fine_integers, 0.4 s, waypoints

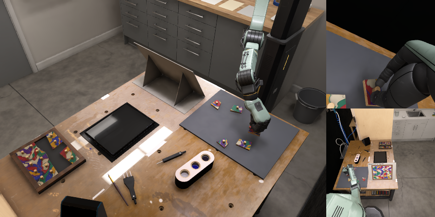R -350 602 73, 0 1 -100, -97 25 0, 1, tips 20 42 149, 22 71 150, 8 53 86, -13 49 77. Base. Camera -658 1516 1027, 52 -50 -69, -69 -72 0
-34952,60225,7293,-19160,24847,54,88,1969,4183,14864,2152,7066,14986,839,5297,8594,-1312,4877,7687,0,0,0

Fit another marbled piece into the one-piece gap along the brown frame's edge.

-22711,57451,12368,-13348,28449,1,0,1986,4309,14791,2179,6989,14929,833,5284,8654,-1315,4878,7675,-11,0,6
